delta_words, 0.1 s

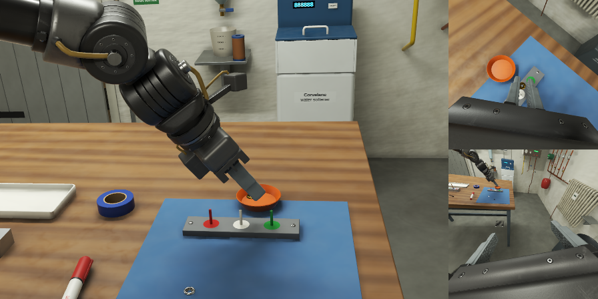R 50 135 -218, 31 37 88, 92 -35 -18, 110. L 18 354 648, 54 82 20, 35 0 -94, 14. Camera 423, -3 41 91, 100 6 0

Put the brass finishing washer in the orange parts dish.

R right 0 L right 2 up 6 away 13 ccw 6 close 4
